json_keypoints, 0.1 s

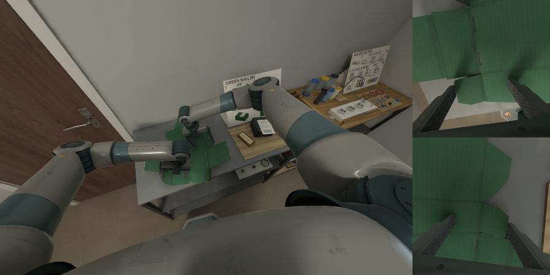R 572 -119 32, -5 -31 -95, -14 -94 31, 106. L 417 90 32, 4 31 -95, -14 -94 -32, 105. Base. Head -14 54. Camera 122 -18 736, 56 -14 -81, -25 -97 0
{"right": {"points": [577.6, -82.2, 146.3, 581.0, -60.1, 12.7, 563.3, -178.2, 51.8]}, "left": {"points": [411.2, 52.2, 146.1, 408.1, 31.1, 12.6, 425.0, 148.2, 51.9]}, "base": [0.0, 0.0, 0.000], "head": [-0.251, 0.949]}

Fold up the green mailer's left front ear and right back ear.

{"right": {"points": [578.5, -72.3, 139.1, 581.0, -58.6, 5.0, 563.1, -171.7, 49.3]}, "left": {"points": [409.6, 43.1, 140.1, 408.1, 30.1, 6.2, 425.1, 142.2, 50.4]}}
